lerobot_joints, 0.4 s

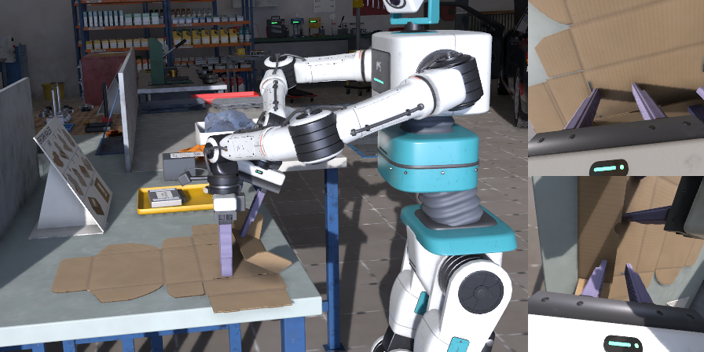R joints 88 20 -111 105 56 -68 0, 486 -41 852, 41 5 -91, 90 10 41, 39. L joints 75 24 -93 80 77 -79 61, 506 107 815, 2 0 -100, 4 -100 0, 70. Torso joints 384. Base. Camera 472 1609 1355, -4 -97 -22, -100 5 -4
{"right_j1.pos": 88.2, "right_j2.pos": 20.4, "right_j3.pos": -110.9, "right_j4.pos": 105.3, "right_j5.pos": 56.3, "right_j6.pos": -67.6, "right_j7.pos": -0.2, "right_grip.pos": 31, "left_j1.pos": 74.8, "left_j2.pos": 23.6, "left_j3.pos": -92.5, "left_j4.pos": 80.3, "left_j5.pos": 76.7, "left_j6.pos": -78.7, "left_j7.pos": 60.9, "left_grip.pos": 54, "t1.pos": 384.3, "forward.pos": 0.0, "left.pos": 0.0, "turn_left.pos": 0.0}

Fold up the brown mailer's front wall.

{"right_j1.pos": 86.9, "right_j2.pos": 19.9, "right_j3.pos": -111.7, "right_j4.pos": 104.0, "right_j5.pos": 54.4, "right_j6.pos": -66.6, "right_j7.pos": 0.3, "right_grip.pos": 31, "left_j1.pos": 74.1, "left_j2.pos": 23.5, "left_j3.pos": -92.9, "left_j4.pos": 79.7, "left_j5.pos": 77.1, "left_j6.pos": -78.6, "left_j7.pos": 60.4, "left_grip.pos": 55, "t1.pos": 382.9, "forward.pos": 0.0, "left.pos": 0.0, "turn_left.pos": 0.0}
